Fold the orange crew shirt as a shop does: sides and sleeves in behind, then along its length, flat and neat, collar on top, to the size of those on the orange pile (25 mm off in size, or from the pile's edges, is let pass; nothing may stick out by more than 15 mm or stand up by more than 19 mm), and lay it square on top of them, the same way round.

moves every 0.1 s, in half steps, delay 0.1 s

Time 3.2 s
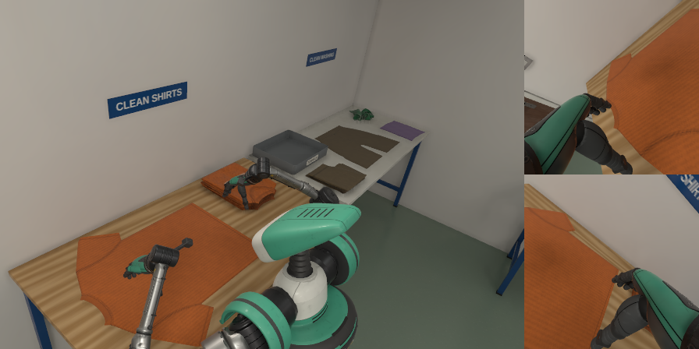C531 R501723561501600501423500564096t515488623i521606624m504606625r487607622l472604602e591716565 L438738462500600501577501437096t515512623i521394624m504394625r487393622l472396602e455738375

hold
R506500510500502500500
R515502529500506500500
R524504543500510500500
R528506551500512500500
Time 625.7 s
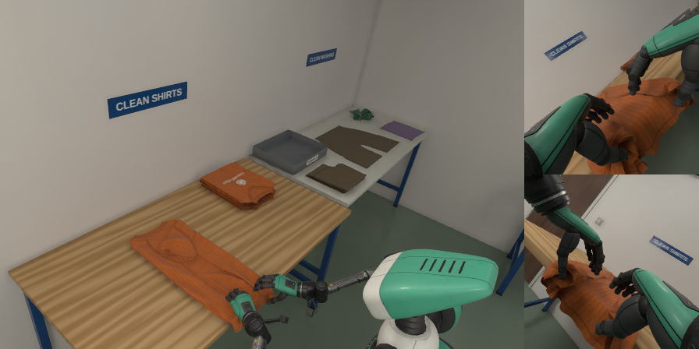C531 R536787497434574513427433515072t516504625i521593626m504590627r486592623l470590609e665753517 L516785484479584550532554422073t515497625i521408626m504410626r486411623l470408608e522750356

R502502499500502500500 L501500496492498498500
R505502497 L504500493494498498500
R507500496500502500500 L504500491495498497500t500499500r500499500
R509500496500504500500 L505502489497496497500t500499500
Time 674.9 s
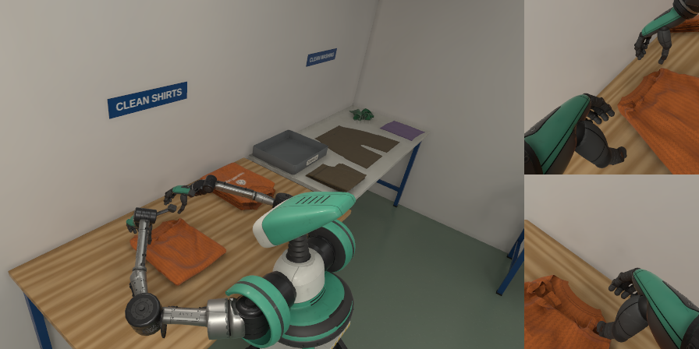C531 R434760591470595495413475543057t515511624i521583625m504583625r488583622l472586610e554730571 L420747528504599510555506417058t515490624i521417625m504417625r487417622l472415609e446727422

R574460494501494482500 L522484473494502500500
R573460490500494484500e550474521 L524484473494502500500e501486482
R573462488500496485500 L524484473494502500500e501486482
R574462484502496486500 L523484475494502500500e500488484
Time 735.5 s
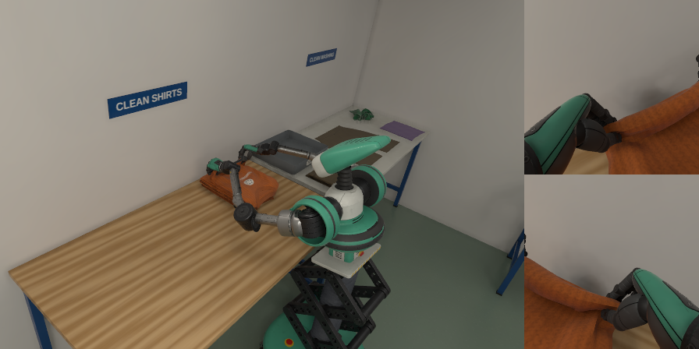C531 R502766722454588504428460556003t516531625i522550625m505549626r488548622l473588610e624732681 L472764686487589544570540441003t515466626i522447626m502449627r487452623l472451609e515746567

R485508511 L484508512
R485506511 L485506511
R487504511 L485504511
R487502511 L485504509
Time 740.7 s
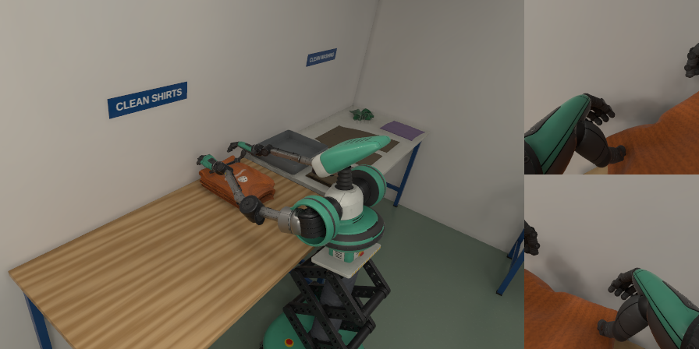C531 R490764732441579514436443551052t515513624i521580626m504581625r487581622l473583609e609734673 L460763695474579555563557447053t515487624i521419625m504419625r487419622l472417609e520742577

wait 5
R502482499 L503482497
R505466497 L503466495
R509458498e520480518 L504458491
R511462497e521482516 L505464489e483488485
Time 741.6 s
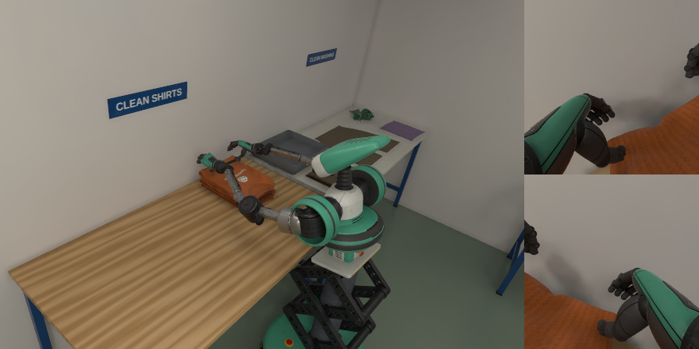C531 R491761732441579514436443551052t515513624i521580626m504581625r487581622l473583609e610733674 L460760695474579555563557447053t515487624i521419625m504419625r487419622l472417609e519742576

R516468496499498498500 L505470487497502497500e484486483
R516468494498496493500 L506472485493504496500
R522472493495496488500 L509472480489504493500
R527472491494494484500 L511472474486504492500
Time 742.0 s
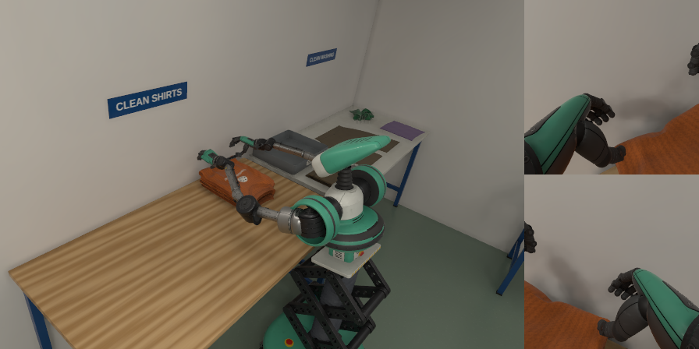C531 R493755731442581513434445551052t515513624i521580626m504581625r487581622l473583609e614730677 L462753692476581553563555445053t515487624i521419625m504420625r487419622l472417609e516739572

R534472490493492480500m500499500 L514472471482508489500
R534472488494492476500 L515474467478510490500
R536474487494490474500 L517474465476510490500
R538474487494490474500 L518476463476510490500
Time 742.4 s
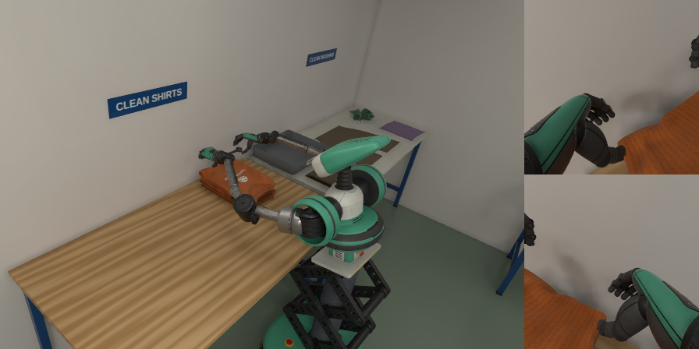C531 R500750729453588508425456550052t515513624i521580626m504580625r487581622l473583609e618725680 L464748686483588544563544436053t515487624i521419625m504420625r487419622l472417609e513736569

R540474488496490476500 L522476464478510490500
R539476485495490478500 L522476464480508491500
R539478485497492481500 L522478464479508493500
R539480485497492481500 L521480466481508495500
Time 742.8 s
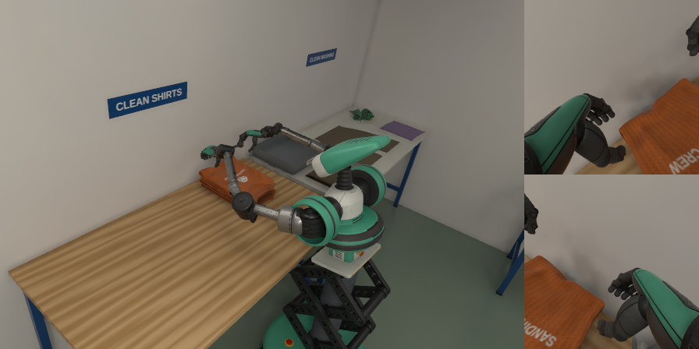C531 R508745727469595502416471546052t515513624i521580626m504580625r487581622l473583609e620720681 L469744678491595531561529427053t515487624i521419625m504420625r487419622l472417609e511731567

R538480487499492481500 L521480466483508495500
R536482487498492483500 L521482468485506494500
R535484486500494485500e517478506 L520484470485506494500
R532488488499494487500 L520486472486506496500
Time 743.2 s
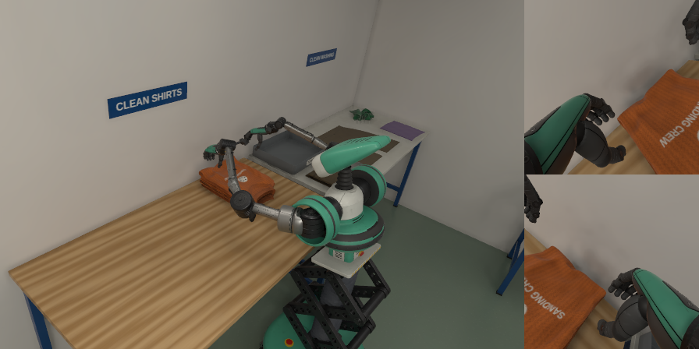C531 R517742724481598500411483542052t515513624i521580626m504580625r487581622l473583609e623717682 L473740671496598519558518421053t515487624i521419625m504420625r487419622l472417609e509729565

R532488488499494487500 L519488474488506497500
R528490487499494487500 L519490476488506497500
R528490489499496489500 L518492478488506497500e494486490
R525492490498496491500 L516492479490504497500
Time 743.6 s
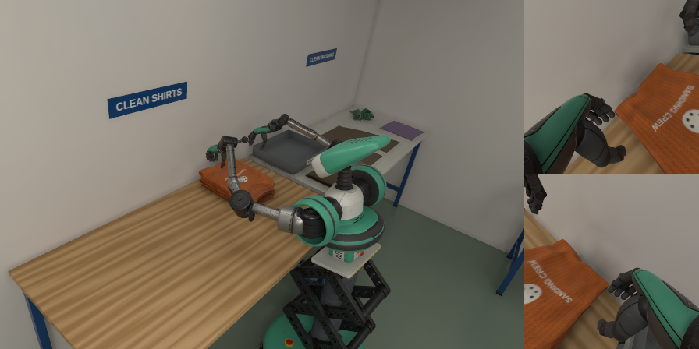C531 R523739722489599499408490538052t515513624i521580626m504580625r487581622l473583609e627714683 L477738665499599511555510417053t515487624i521419625m504420625r487419622l472417609e508727563

R516496494500496494500 L510494486494502498500
hold
L501500498
R500500500
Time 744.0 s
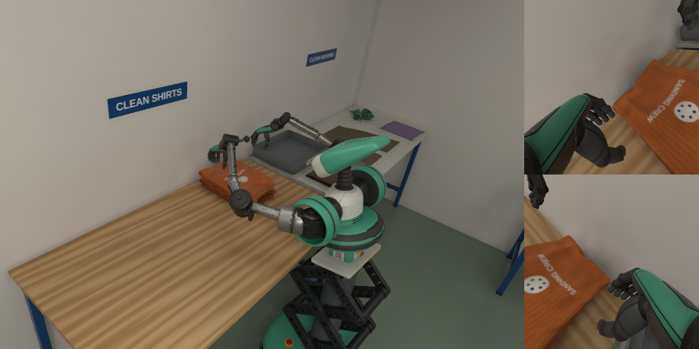C531 R527738720494600499407495536052t515513624i521580626m504580625r487581622l473583609e628713684 L479737662500600507554506416053t515487624i521419625m504420625r487419622l472417609e507725562

hold
R508498494 L508498494
R520496487 L516498486
R532496481501500498500 L527496476498502499500
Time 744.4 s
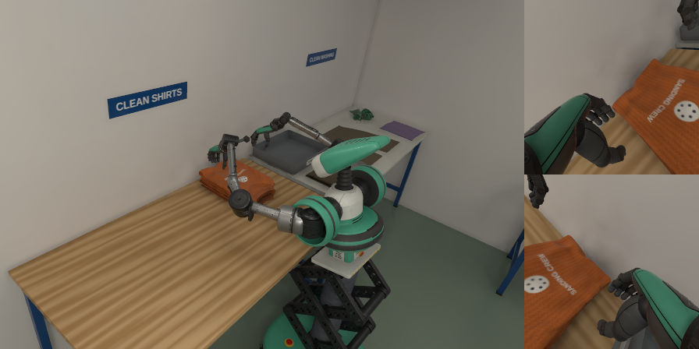C531 R527739720494600499407495536052t515513624i521580626m504580625r487581622l473583609e629713684 L479737662500600506554505416053t515487624i521419625m504420625r487419622l472417609e507726561

R537496477 L533496469
R542496472501498498500 L539494463496502501500
R550496467501498496500 L540496457
R555494465 L545494454496502499500
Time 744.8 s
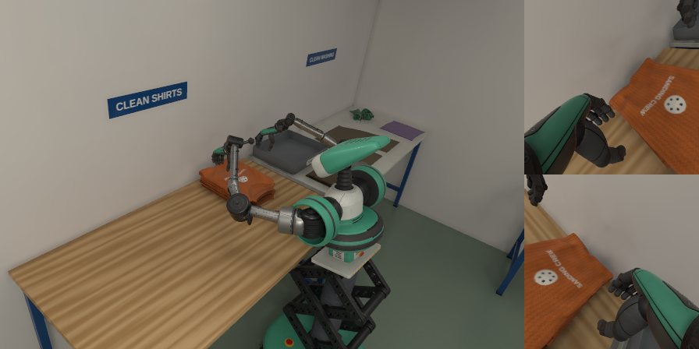C531 R534738716495600499407495536052t515513624i521580626m504580625r487581622l473583609e638714686 L485737656500600505553505415053t515487624i521419625m504420625r487419622l472417609e505728556

R559494464499498496500e559496503 L549494453496502499500
R559494464e558494501 L550494451494502498500
R557494463499498496500 L549496453
R553496464499498496500 L545496456496502499500
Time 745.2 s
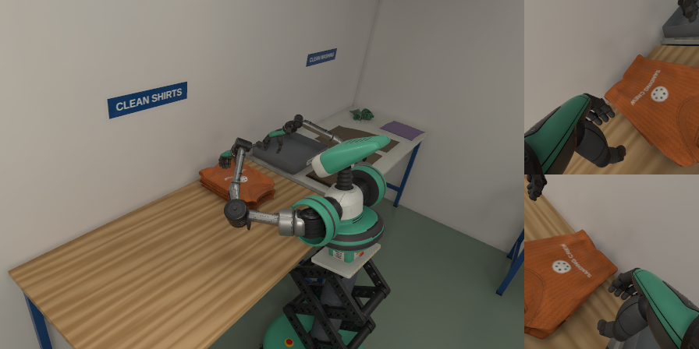C531 R546737709497600500406497535052t515513624i521580626m504580625r487581622l473583609e650714687 L495736647500600503552503415053t515487624i521419625m504420625r487419622l472417609e504730549

R547496469 L539496461496502499500
R540496475501498498500 L534496465496502499500
R535496478501498496500 L530496471496502499500
R525498484 L522498479
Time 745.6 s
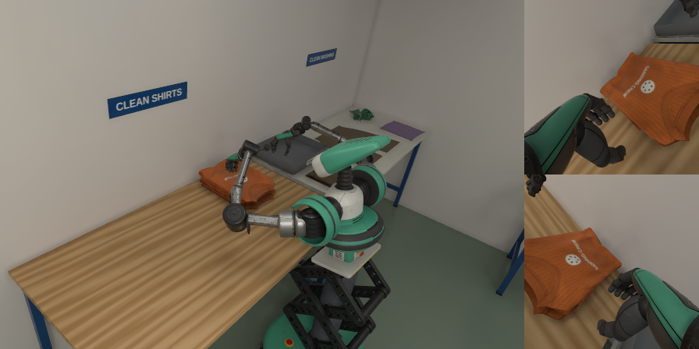C531 R556736702499600500406499534052t515513624i521580626m504580625r487581622l473583609e659715686 L503735638500600501551501414053t515487624i521419625m504420625r487419622l472417609e503731543

R513498491 L511498490
hold
hold
hold
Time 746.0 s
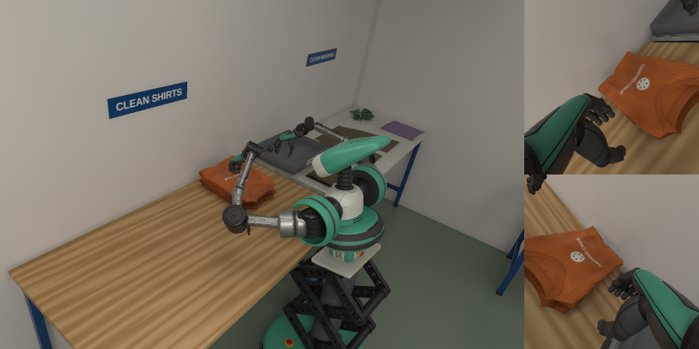C531 R559736700500600500406500533052t515513624i521580626m504580625r487581622l473583609e662715686 L506735636500600500551500414053t515487624i521419625m504420625r487419622l472417609e503731542

R500498500
Lt515492501i501490500m500496501r500499500
Lt542470493i502471495m500480502r499488500l499496499
Lt553448477i504453483m500457497r498472499l496489497
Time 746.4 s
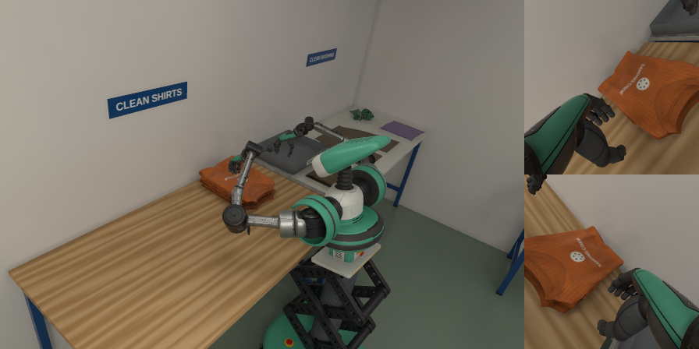C531 R559736700500600500406500533052t515513624i521580626m504580625r487581622l473583609e662715686 L506735636500600500551500414053t518486624i521417626m504419625r487419622l472417609e503731542

Lt536434461i505452475m501441482r497455489l491473488
Lt503437455i503472482m501456480r496452477l490467479
Lt485459470i502489491r498472483l493477484
Lt483480487i501495494m500490491l497489490
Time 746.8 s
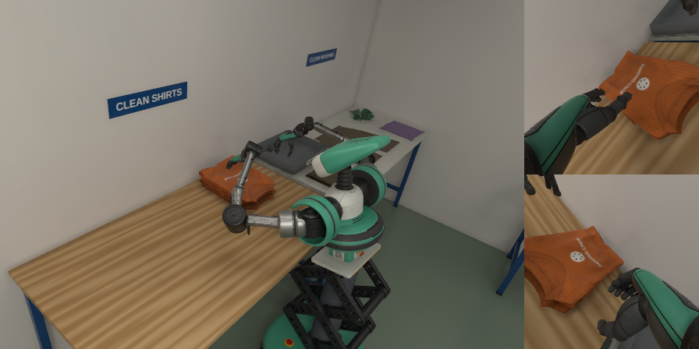C531 R559736700500600500406500533052t515513624i521580626m504580625r487581622l473583609e662715686 L506735636500600500551500414040t573416587i526363604m504359613r484372612l464391598e503731542

Lt492494497i501495494r499494494l498494494
Ri500501500 Lt496498500m500495496
Rt516508501i501509499m500505501r500501500 Lm500497497r499495496
Rt541528494i503533493m500523502r499512500l499503499 Lr500498498
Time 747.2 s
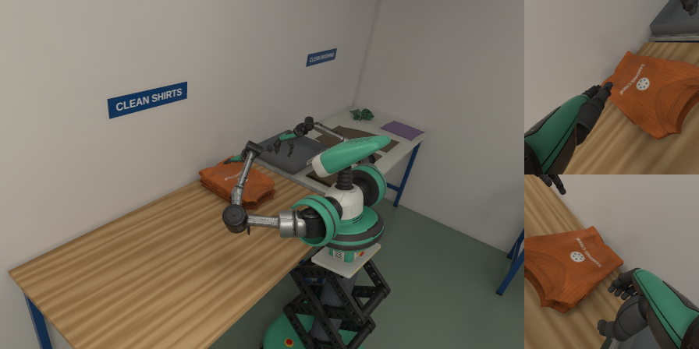C531 R559736700500600500406500533052t515513624i521580626m504580625r487581622l473583609e662715686 L506735636500600500551500414029t557396574i527357597m504348604r482357599l460377586e503731542

Rt552550478i504546484m500546496r498533497l495514496 Ll500500499
Rt536565461i505548474m501559481r496551485l491525490
Rt499566455i503530479m501547476r497544480l491528484 Lr500501500l500501500
Rt484544469r498524485l493524482 Lr500497496l500500501
